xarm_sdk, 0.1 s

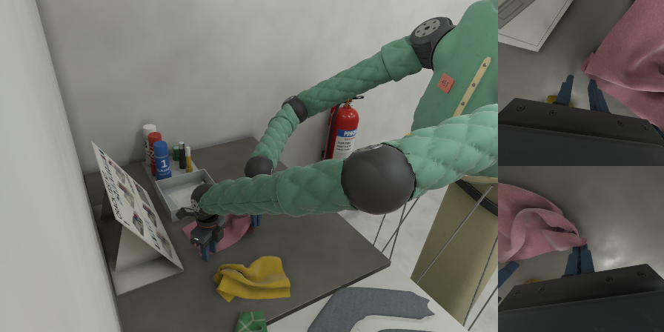R 706 -32 47, 0 0 -100, -94 -34 0, 3. L 868 57 25, 0 0 -100, -66 -75 0, 29. Base. Camera 915 819 838, -17 -82 -55, -98 18 3
right.set_servo_cartesian([705.8, -32.2, 47.0, -180.0, 0.1, -69.9])
right.set_gripper_position(23)
left.set_servo_cartesian([868.2, 57.0, 25.0, 179.9, 0.0, -41.0])
left.set_gripper_position(223)
base.move(0.0, 0.0, 0.0)

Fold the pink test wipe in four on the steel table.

right.set_servo_cartesian([705.8, -32.3, 46.5, -180.0, 0.1, -69.9])
right.set_gripper_position(17)
left.set_servo_cartesian([868.3, 56.6, 22.8, 180.0, 0.0, -41.0])
